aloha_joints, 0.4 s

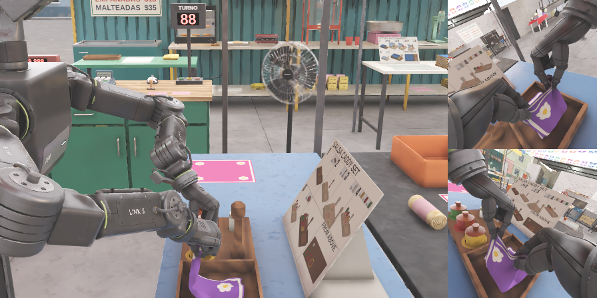R joints 79 64 -106 121 50 -26 59, 454 -138 145, -7 38 -92, 91 40 9, 0, tips 13 32 105, 20 41 105, 5 41 105, -8 35 50, -18 34 45. L joints 70 26 -94 113 33 -62 84, 455 -63 145, -5 -26 -97, -94 34 -4, 0, tips 12 -32 106, 20 -41 105, 3 -39 106, -8 -36 47, -18 -35 43. Torso joints 819. Base. Camera 476 -1062 670, 3 95 -31, 100 -3 0
[1.223, 0.445, -1.632, 1.975, 0.570, -1.084, 1.470, 0.00, 0.012, -0.032, 0.106, 0.020, -0.041, 0.105, 0.003, -0.039, 0.106, -0.008, -0.036, 0.047, -0.018, -0.035, 0.043, 1.379, 1.125, -1.855, 2.115, 0.868, -0.453, 1.034, 0.00, 0.013, 0.032, 0.105, 0.020, 0.041, 0.105, 0.005, 0.041, 0.105, -0.008, 0.035, 0.050, -0.018, 0.034, 0.045, 0.819, 0.000, 0.000, 0.000]

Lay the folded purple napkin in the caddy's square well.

[1.172, 0.411, -1.679, 1.956, 0.480, -1.118, 1.528, 0.00, 0.014, -0.050, 0.099, 0.017, -0.033, 0.102, 0.004, -0.032, 0.101, -0.008, -0.036, 0.046, -0.018, -0.034, 0.043, 1.299, 1.116, -1.862, 2.088, 0.786, -0.413, 1.041, 0.00, 0.013, 0.039, 0.103, 0.019, 0.037, 0.104, 0.005, 0.037, 0.103, -0.008, 0.035, 0.049, -0.017, 0.034, 0.045, 0.819, 0.000, 0.000, 0.000]
